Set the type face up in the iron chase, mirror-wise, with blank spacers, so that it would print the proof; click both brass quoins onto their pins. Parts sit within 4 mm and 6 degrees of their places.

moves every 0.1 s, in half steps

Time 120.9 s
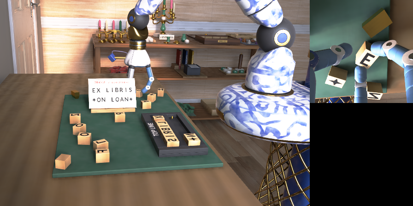C519 R487583541500600501543499590030t500479645i521510646m479511646e535464506

Rt500504498m510496496
R500498500
R500490500
R500478500
R500460500
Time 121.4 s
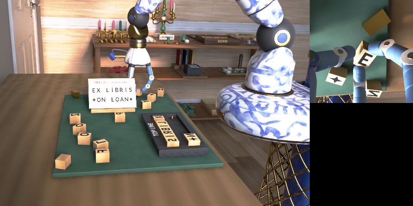C519 R487581541500600501543499590025t500482643i520507645m479509645e536463506

R500452500
R500466500
hold
R500498500
hold
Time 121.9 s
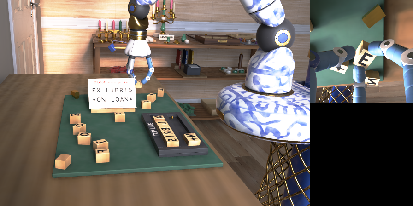C519 R488574541500600501543499590025t500482643i520507645m479509645e539460505

hold
hold
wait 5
R509486492500486500500
R520472483500470500500
R530466471502452501500
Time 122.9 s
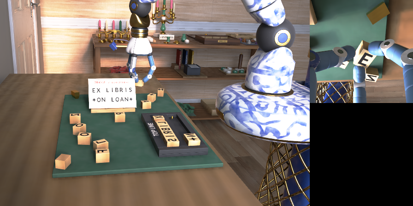C519 R489572539500600501533499594025t500482643i520507645m479509645e543457505

R532468466502440501500
R530472462500432503500
R528478461500426503500
R527484460502422501500
R524488460500422500500
